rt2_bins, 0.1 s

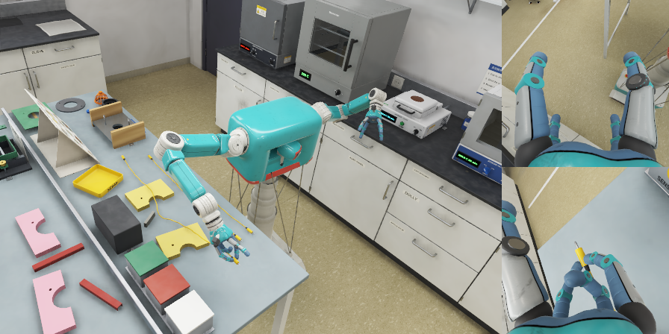R 481 -546 114, 65 16 -74, -73 -17 -67, 67, tips 0 -98 106, 6 0 122, 0 -17 79, -15 0 127. L 240 448 189, 51 -59 -62, -43 -80 40, 126, tips 0 73 123, 73 0 123, 0 -73 123, -73 0 123. Base. Camera 1182 -1076 1214, -61 50 -61, 58 81 8

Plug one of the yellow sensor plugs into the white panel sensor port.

0 132 127 127 128 129 115 119 128 128 128 128 128 128 128 128 128 128 128 128 128 128 128 128 128 128 0 128 128 128 128 128 128 128 128 128 128 128 128 128 128 128
